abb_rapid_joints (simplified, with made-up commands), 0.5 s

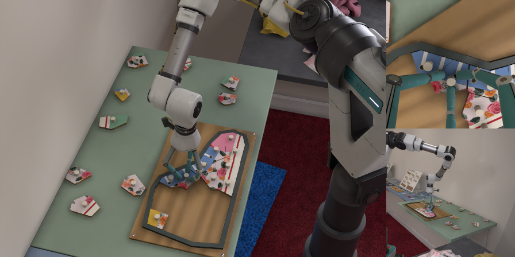R joints 46 82 -93 110 -117 49 48, 261 -390 31, 0 1 -100, -99 16 0, 23, tips 0 -18 200, 15 9 200, -16 10 200. Torso joints 539. Base. Camera 714 613 1420, -29 -61 -73, -91 42 1
MoveAbsJ [45.5,81.8,-93.1,110.1,-117.2,49.2,48.2], v10, fine, tool0;
g_MoveTo 23.0;
Set_thumb [0.0,-17.9,199.8];
Set_index [15.2,8.9,199.6];
Set_middle [-15.6,9.5,199.9];
Set_torso [539.2];
Set_base [0.0,0.0,0.0];

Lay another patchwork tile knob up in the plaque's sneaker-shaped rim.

MoveAbsJ [48.3,84.2,-89.0,110.5,-112.9,53.8,58.3], v100, fine, tool0;
g_MoveTo 29.3;
Set_thumb [0.0,-20.8,199.8];
Set_index [18.1,10.9,199.6];
Set_middle [-18.6,10.5,199.9];
